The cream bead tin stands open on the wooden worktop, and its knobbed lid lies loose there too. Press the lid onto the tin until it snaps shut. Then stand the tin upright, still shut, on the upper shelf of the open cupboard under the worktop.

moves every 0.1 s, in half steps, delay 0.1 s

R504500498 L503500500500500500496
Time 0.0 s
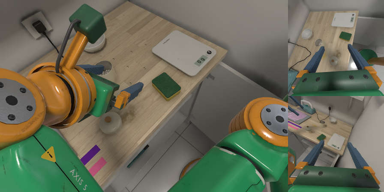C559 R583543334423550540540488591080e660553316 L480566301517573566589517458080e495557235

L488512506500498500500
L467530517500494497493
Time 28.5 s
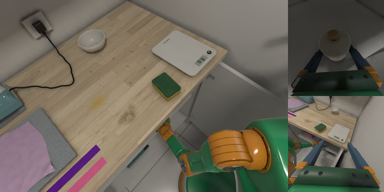C559 R584580334423550540539488591080e660590316 L492724344472565570593502536080e528651267

L527474425
L529474422501504498500
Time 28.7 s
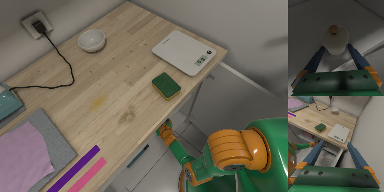C559 R584580334423550540539488591080e660590316 L496721335472565571593501536080e532650258

L531478426501506498500
L528482436501506498500
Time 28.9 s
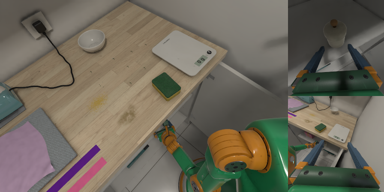C559 R584580334423550540539488591080e660590316 L498718329473565571594501534080e533648249

L523486447
L514492468
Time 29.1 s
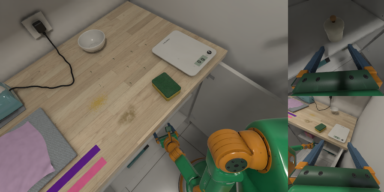C559 R584580334423550540539488591080e660590316 L501716321475565572595500533080e533645244

L507498488
hold
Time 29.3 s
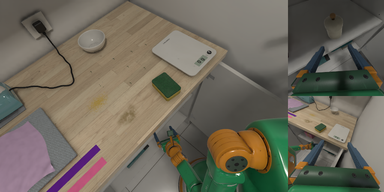C559 R584580334423550540539488591080e660590316 L502716320475565572595500532080e534644242

hold
hold
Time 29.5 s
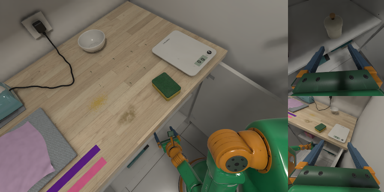C559 R584580334423550540539488591080e660590316 L502716320475565572595500532080e533644242

hold
L498500499
hold
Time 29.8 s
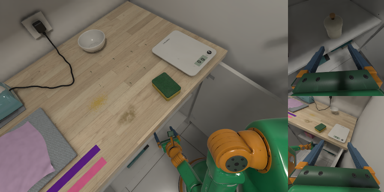C559 R584580334423550540540488591080e660590316 L502716320475565572595500532080e533644242

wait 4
L500500497
hold
